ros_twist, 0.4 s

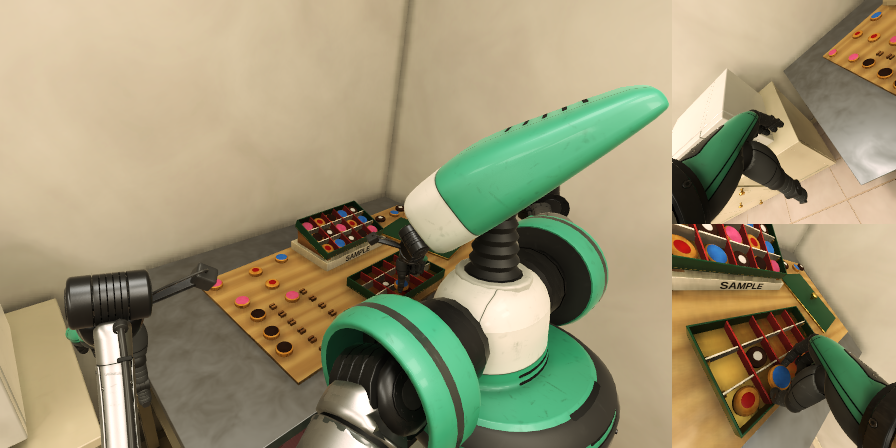R 409 -270 58, 1 0 -100, 55 -83 0, 22, tips 15 21 124, 15 72 125, 7 45 63, -10 43 56, -22 42 50. L 334 428 247, 0 0 -100, -100 0 0, 96, tips 15 12 123, 21 -106 124, 4 -106 125, -13 -107 122, -28 -104 102. Base. Camera -135 485 689, 66 -60 -45, -65 -76 6

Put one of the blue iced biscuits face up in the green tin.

right_twist: {linear: {x: -0.002, y: 0.002, z: -0.004}, angular: {x: 0.00, y: 0.00, z: 0.00}}
right_gripper: {position: 0.025}
right_thumb: {thumb_x: -0.002, thumb_y: -0.023, thumb_z: 0.003}
right_index: {index_x: -0.001, index_y: 0.021, index_z: 0.003}
right_middle: {middle_x: 0.000, middle_y: 0.000, middle_z: 0.000}
right_ring: {ring_x: 0.000, ring_y: 0.000, ring_z: 0.000}
right_little: {little_x: 0.000, little_y: 0.000, little_z: 0.000}
left_twist: {linear: {x: 0.000, y: 0.000, z: 0.000}, angular: {x: 0.00, y: 0.00, z: 0.00}}
left_gripper: {position: 0.096}
left_thumb: {thumb_x: 0.000, thumb_y: 0.000, thumb_z: 0.000}
left_index: {index_x: 0.000, index_y: 0.000, index_z: 0.000}
left_middle: {middle_x: 0.000, middle_y: 0.000, middle_z: 0.000}
left_ring: {ring_x: 0.000, ring_y: 0.000, ring_z: 0.000}
left_little: {little_x: 0.000, little_y: 0.000, little_z: 0.000}
cmd_vel: {linear: {x: 0.000, y: 0.000}, angular: {z: 0.000}}
